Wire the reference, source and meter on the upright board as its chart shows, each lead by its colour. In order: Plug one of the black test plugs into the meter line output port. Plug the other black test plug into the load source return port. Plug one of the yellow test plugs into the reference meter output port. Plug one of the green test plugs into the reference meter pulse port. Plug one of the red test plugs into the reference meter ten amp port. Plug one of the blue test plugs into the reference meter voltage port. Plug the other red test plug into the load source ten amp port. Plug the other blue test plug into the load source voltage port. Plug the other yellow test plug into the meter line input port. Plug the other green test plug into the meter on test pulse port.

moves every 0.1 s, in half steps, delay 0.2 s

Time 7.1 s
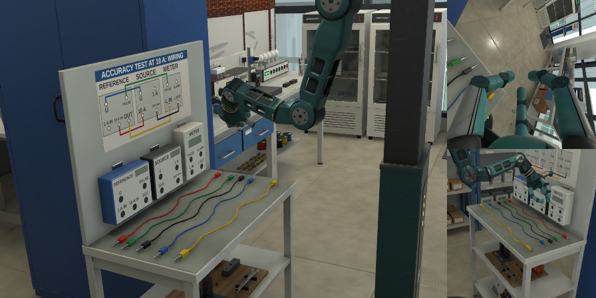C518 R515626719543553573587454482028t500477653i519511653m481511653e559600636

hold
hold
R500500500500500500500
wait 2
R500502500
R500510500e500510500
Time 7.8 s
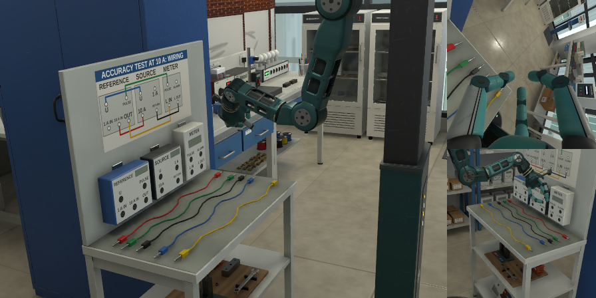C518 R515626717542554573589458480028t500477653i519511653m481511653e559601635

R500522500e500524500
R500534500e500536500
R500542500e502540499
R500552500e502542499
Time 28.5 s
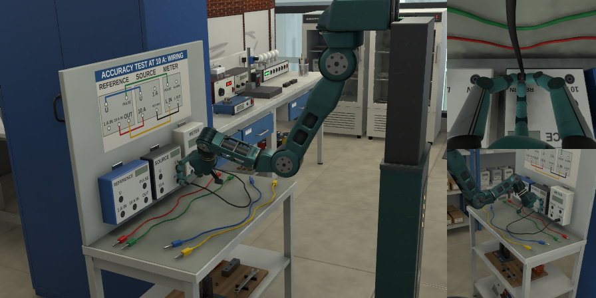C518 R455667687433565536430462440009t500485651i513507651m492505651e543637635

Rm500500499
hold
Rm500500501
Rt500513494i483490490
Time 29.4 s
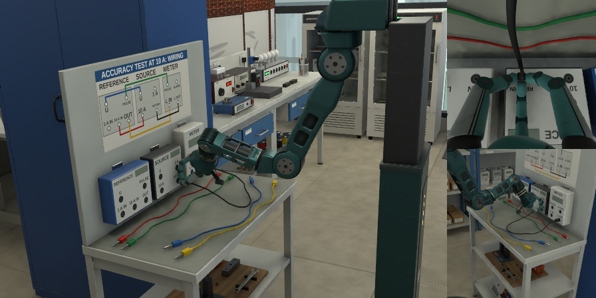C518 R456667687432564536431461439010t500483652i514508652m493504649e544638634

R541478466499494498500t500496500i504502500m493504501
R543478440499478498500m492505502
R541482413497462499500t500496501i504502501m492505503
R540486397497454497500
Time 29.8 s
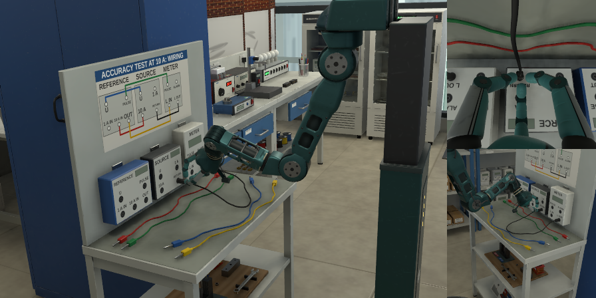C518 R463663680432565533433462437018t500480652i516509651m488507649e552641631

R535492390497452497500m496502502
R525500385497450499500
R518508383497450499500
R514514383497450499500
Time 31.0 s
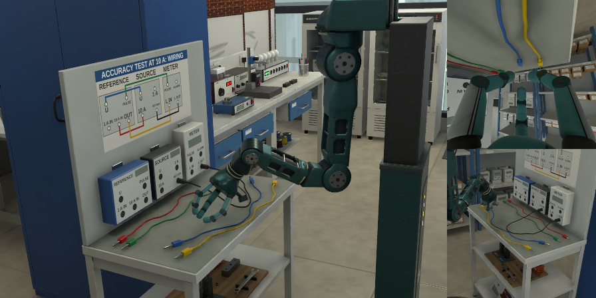C518 R473669600441566453527461412028t500477653i519511652m481511653e573645622

R472518451499478503500
R484508474498488501500
hold
hold
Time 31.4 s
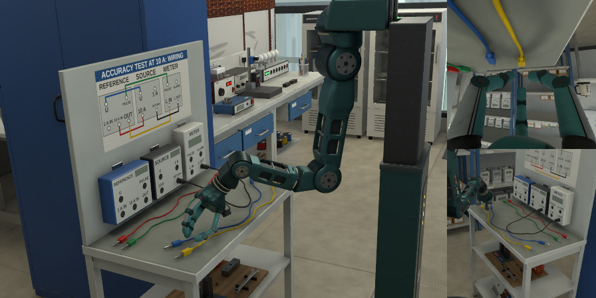C518 R467673588449564443543462418028t500477653i519511652m481511653e566645620

hold
hold
hold
hold
R498502501
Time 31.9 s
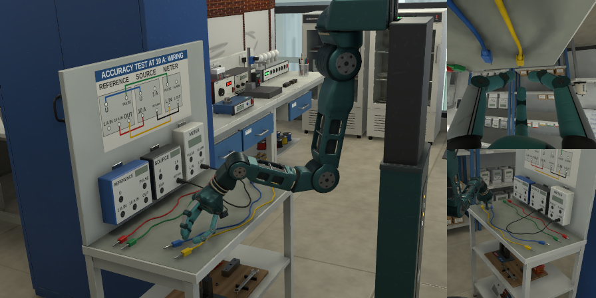C518 R466673588449564442543461419028t500477653i519511652m481511653e566645620

hold
hold
hold
R494514496
R489526493
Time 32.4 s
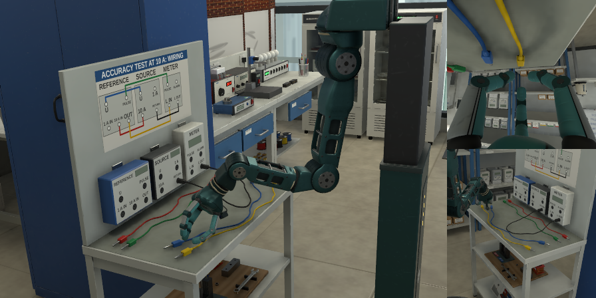C518 R466674588449564443543461419028t500477653i519511652m481511653e566645620

R492528494
R497524497
R500522500
R503520501
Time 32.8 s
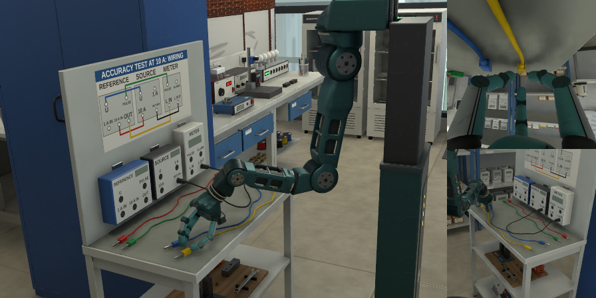C518 R465679587449564442543461419028t500477653i519511652m481511653e565645620

R500512500
R500504500
hold
Rt500499500
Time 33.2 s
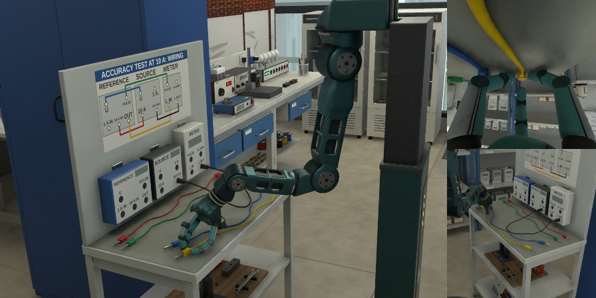C518 R465682587449564443543461419027t500478652i519511652m481511653e566645620

Rt500502500i498499500m503499500
R500504500t500508500i493496500m507496500
Rt500504500i497498500m503498499
R500504500t500507497i490494495m511494495
R500504500t500516491i479488486m521488486
R500504500t500517491i478487486m522488486
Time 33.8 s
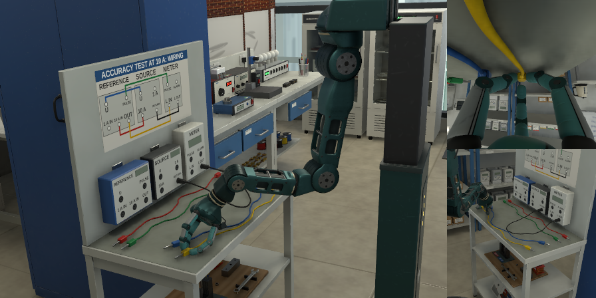C518 R465683587449564443543461419016t500484652i515509652m486508651e566645620

Rt500511495i486492492m509495495
Rt500513494i482490490m509495495
Rt500516492i479487487m511493493
Rt500518491i477487485m496502504
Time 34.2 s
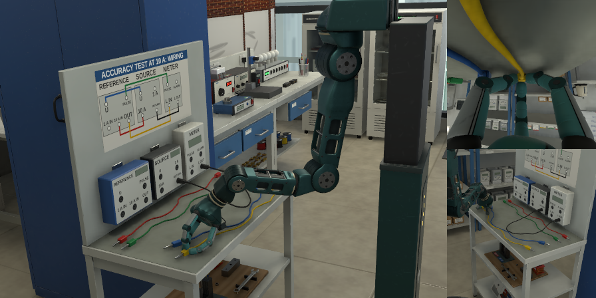C518 R465683587449564442543461419007t500485651i513508651m495503647e566645620

Rt500517490m493504505
Rm491505506
Rt500517490m491505505
Rm499500500
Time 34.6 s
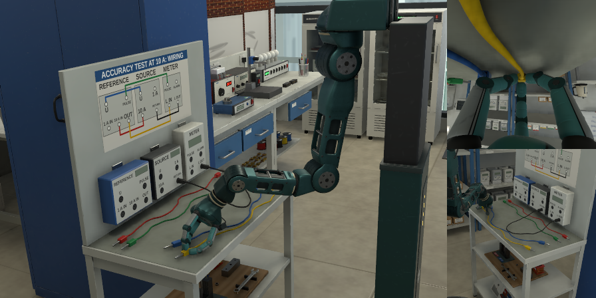C518 R465683587449564442543461419010t500486651i513508651m490506651e566645620

Rm504498498
hold
hold
hold
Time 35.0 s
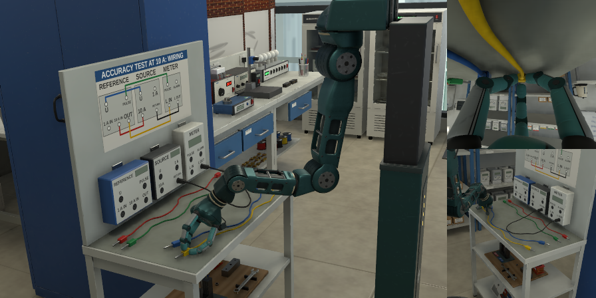C518 R465683587449564442543461419011t500486651i513508651m490506651e566645620

hold
R500480500
R498458501
R496450506500502500500
R495454517499508498500
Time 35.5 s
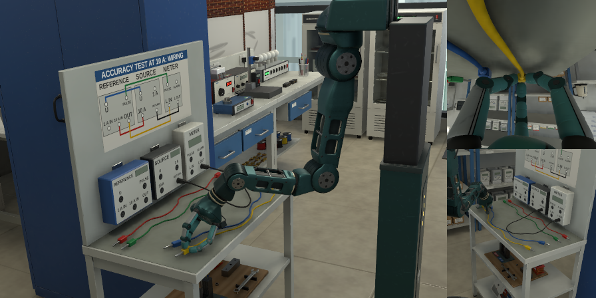C518 R465679587449564443543461419010t500486651i513508651m491505651e565645620

R489464536498524494500
R481476555496540489500
R476482570495552487500
R471484580498558488500
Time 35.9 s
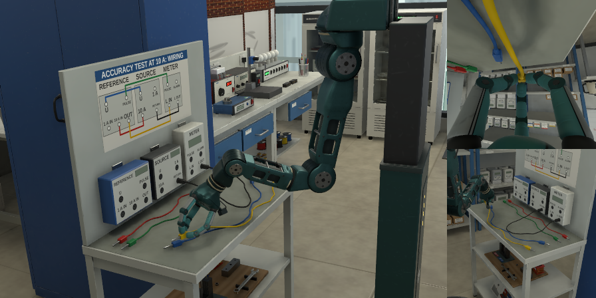C518 R462671595443566451527458413010t500486651i513508651m491505651e562644620

R472484582499560492500
R474486581500562494500
R473486580503562497500
R474486575506560500500
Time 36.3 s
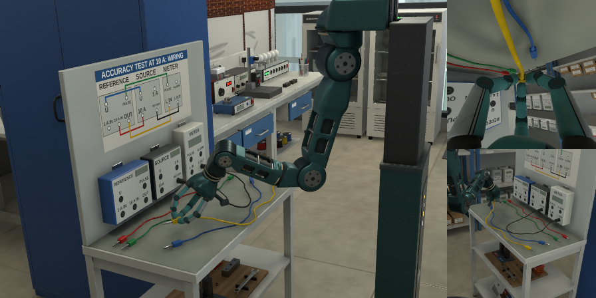C518 R456668614431569479483456412010t500486651i513508651m491505651e554642619

R474490564509558501500
R474494554510554503500
R471500550508548506500
R467506550508540506500
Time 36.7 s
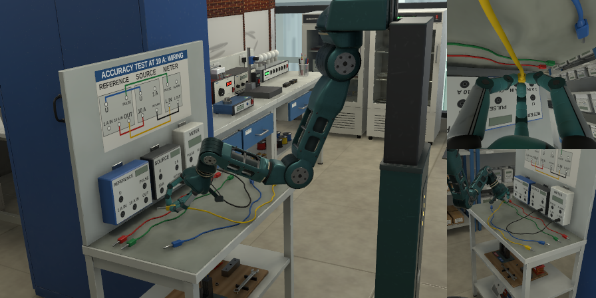C518 R450665629429569514447460425010t500486651i513508651m491505651e544639618

R470510540508532506500
R477508525506524504500
R489504510503512501500
R496502501
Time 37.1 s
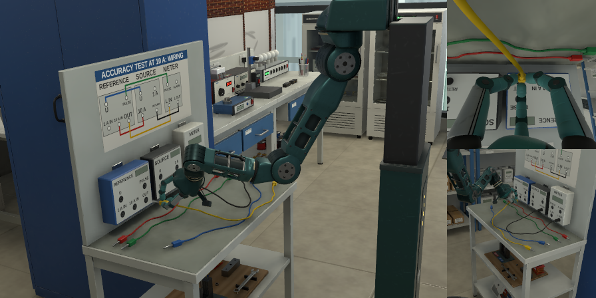C518 R444667639433564536430461439010t500486651i513508651m491505651e535634617

R500500500500500500500
hold
R498500501
R487502507501500502500
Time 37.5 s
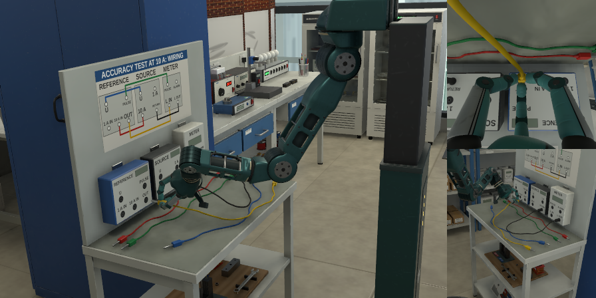C518 R444667639433564537430461440010t500486651i513508651m491505651e535634617

R477500512501500504500
R474500516
R476498515
R477500512
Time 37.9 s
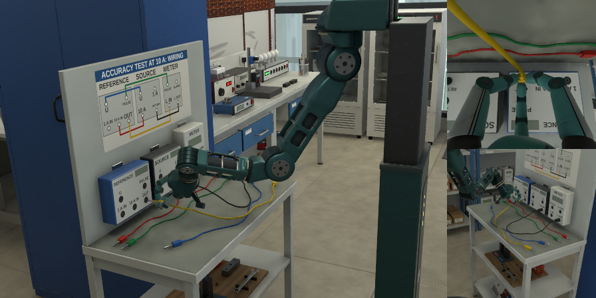C518 R440667642432563537431461439010t500486651i513508651m491505651e532632617

R477500512
R477498512
R473496514501500502500
R473500514
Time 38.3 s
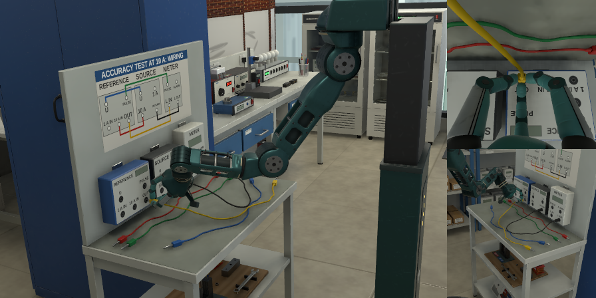C518 R435667644432563537431461440010t500486651i513508651m491505651e527629618

R469498515
R473498514
R486498507
R498498501
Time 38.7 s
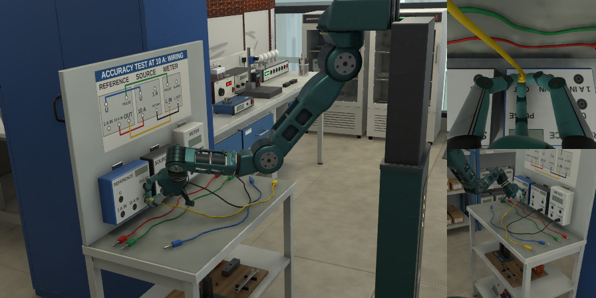C518 R432667646432564537430461440010t500486650i513507651m491505651e524626619

R505498496
R507498495
hold
hold
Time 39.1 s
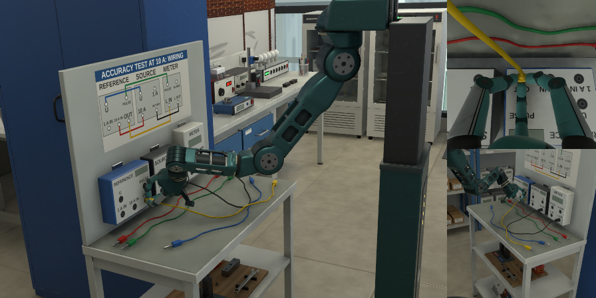C518 R433667645432563537431461440010t500486651i513508651m491505651e526628619

R507498495t500513493i483490489m501500499
R509498495t500505498i494496497
R513498493t500499500i501500500m499500500
R518496490m498501501
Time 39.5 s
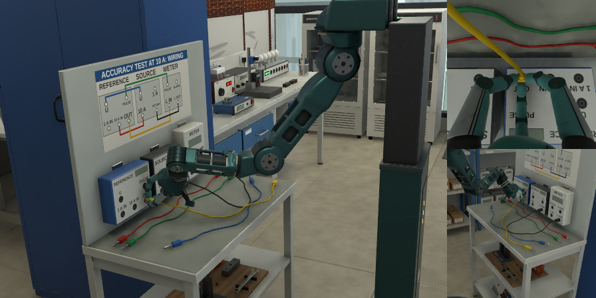C518 R433667645431562538431460439010t500485651i513508651m492505650e526628618

R528486484t500498499i501501499m497502501
R538474480499498498500t500498499i501501499m497502500
R534456482496484495500t500496501i504502501m492504501
R526444484493466492500t500496501i504502501m492504501
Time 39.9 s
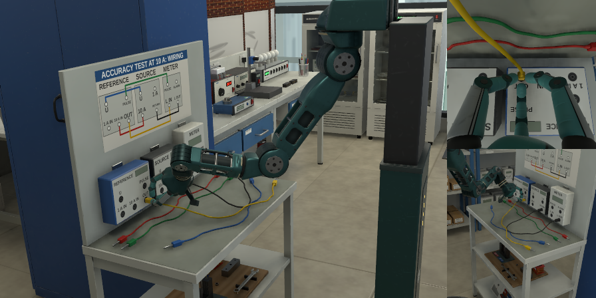C518 R439664642432563537431461439014t500483650i515508651m489506651e530631617

R524432483491452493500t500496501i504502501
R521426480492442494500t500497501m496502501
R510434467494438494500
R496448453493440492500
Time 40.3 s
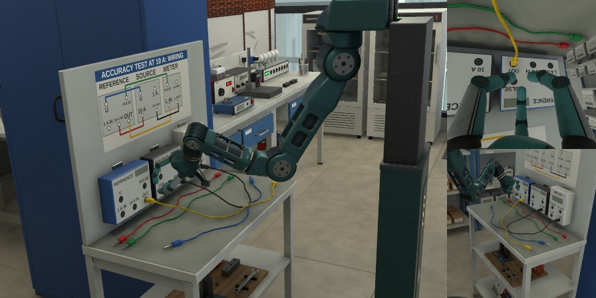C518 R444650637427568509453460422026t500478652i519511652m482510652e536634621

R474470433489442487500
R458492417486442484500
R454512417488440491500
R456532424492440503500
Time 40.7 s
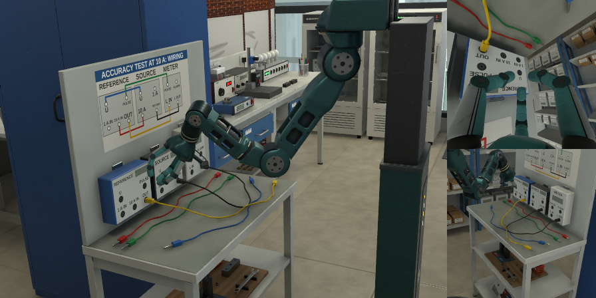C518 R439643622438573472487455411028t500478652i519511652m481511652e528629623

R467560442496440512500
R478586461498442518500
R488600479501450521500
R492602490502458523500
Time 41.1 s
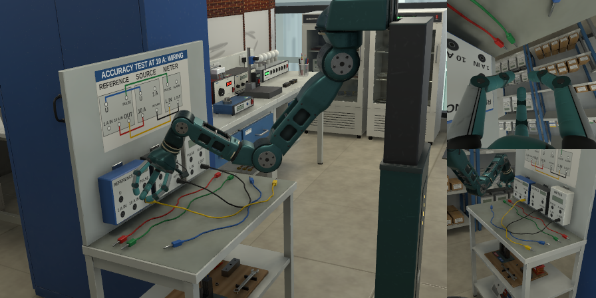C518 R432655608454569444531453417028t500478652i519511652m481511652e526628624

R496586495502470518500
R499562496503480514500
R500534500
R503512501501498504500
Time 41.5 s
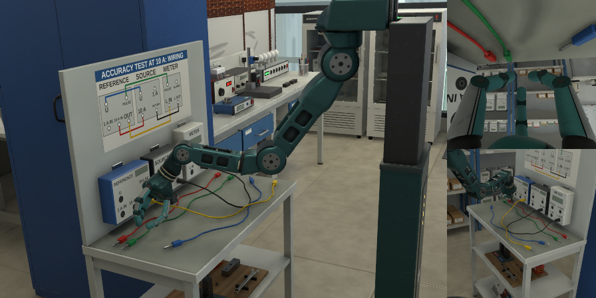C518 R431672605461564434557461427028t500478652i519511652m481511652e529630626

hold
hold
R481508507
R464518511
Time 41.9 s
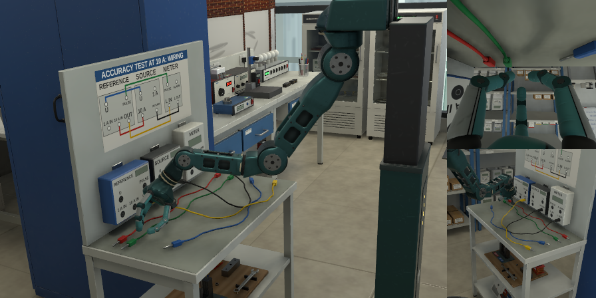C518 R431673606460564434558462428028t500478652i519511652m481511652e530631626

R464522513
R476522511
R487520507500500500500
R496518501
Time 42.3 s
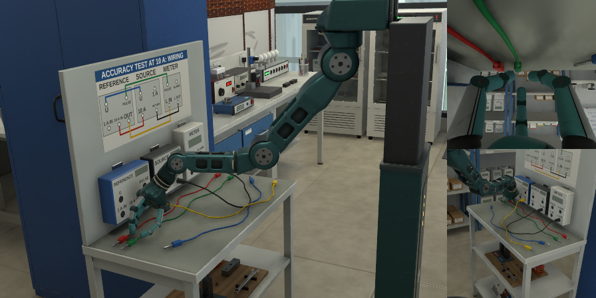C518 R424678608460564434558462428028t500478652i519511652m481511652e523625628

R497516497
R495514491
R493508487
R493504486
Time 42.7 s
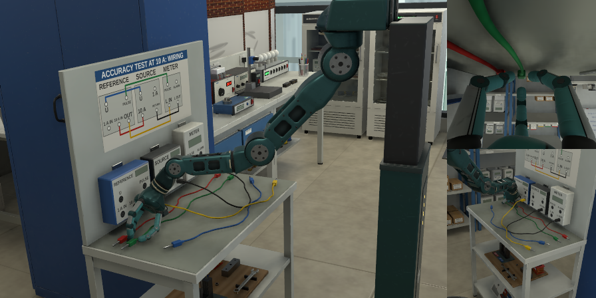C518 R423682607460564434558462428028t500478652i519511652m481511652e520623627

R495502491
R499500496t500499500
hold
hold
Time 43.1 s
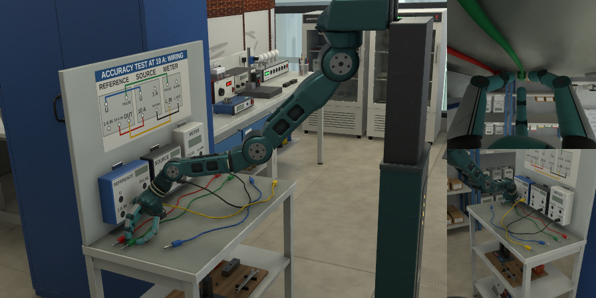C518 R422682605460564434558462428028t500478652i519511652m481511652e519622627

R500502500t500502500i498499500m501499500
R500504500t500507500i494496500m506496500
R500506500i495497500m505497500
R500506500t500506498i491495496m509495496
Rt500515492i480488487m520488487
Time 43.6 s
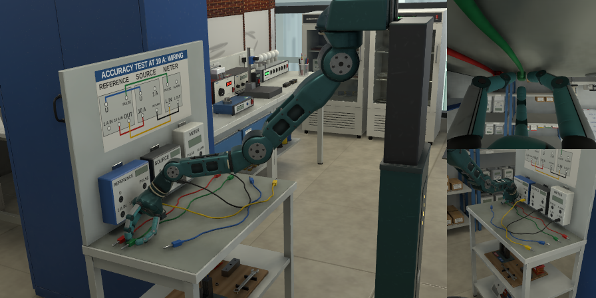C518 R422683605460564434558462428018t500483652i516509652m485509652e519622627

Rt500523486i470483477m529483478
Rt500518490i477487484m518490487
Rt500512494i483490490m508496496
Rt500515492i480488487m509495494
